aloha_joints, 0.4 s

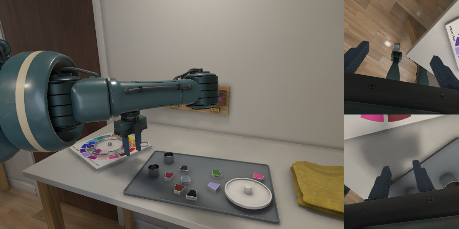R joints 84 68 -97 117 -97 80 5, 388 -298 67, 0 0 -100, 69 -72 0, 39. L joints 103 35 -93 89 -80 95 -126, 499 161 221, 0 0 -100, 0 -100 0, 110. Torso joints 399. Base. Camera -356 -425 450, 95 -2 -32, -3 -100 -2
[1.793, 0.618, -1.618, 1.561, -1.390, 1.653, -2.195, 1.00, 1.469, 1.194, -1.686, 2.044, -1.696, 1.400, 0.094, 0.36, 0.399, 0.000, 0.000, 0.000]

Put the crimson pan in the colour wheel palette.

[1.798, 0.616, -1.616, 1.557, -1.387, 1.659, -2.196, 1.00, 1.440, 1.584, -1.684, 2.157, -1.697, 1.372, -0.560, 0.36, 0.396, 0.000, 0.000, 0.000]
